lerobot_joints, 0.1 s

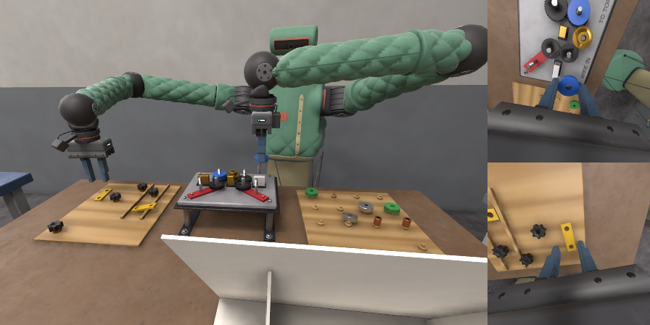R joints 116 66 -118 94 100 -86 11, 780 -546 64, 0 0 -100, 24 -97 0, 32. L joints 113 24 -102 101 -70 84 -8, 724 -47 156, -1 1 -100, -99 -14 0, 37. Torso joints 532. Camera 1300 44 376, -90 -22 -38, -23 97 -1
{"right_j1.pos": 116.3, "right_j2.pos": 65.8, "right_j3.pos": -117.5, "right_j4.pos": 94.1, "right_j5.pos": 100.0, "right_j6.pos": -85.8, "right_j7.pos": 11.4, "right_grip.pos": 29, "left_j1.pos": 113.3, "left_j2.pos": 23.5, "left_j3.pos": -101.7, "left_j4.pos": 100.7, "left_j5.pos": -69.7, "left_j6.pos": 84.4, "left_j7.pos": -7.7, "left_grip.pos": 34, "t1.pos": 531.7}

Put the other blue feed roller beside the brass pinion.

{"right_j1.pos": 116.4, "right_j2.pos": 65.8, "right_j3.pos": -117.5, "right_j4.pos": 94.2, "right_j5.pos": 99.9, "right_j6.pos": -85.7, "right_j7.pos": 11.5, "right_grip.pos": 29, "left_j1.pos": 112.3, "left_j2.pos": 19.7, "left_j3.pos": -101.6, "left_j4.pos": 97.0, "left_j5.pos": -70.0, "left_j6.pos": 83.9, "left_j7.pos": -7.6, "left_grip.pos": 0, "t1.pos": 532.4}
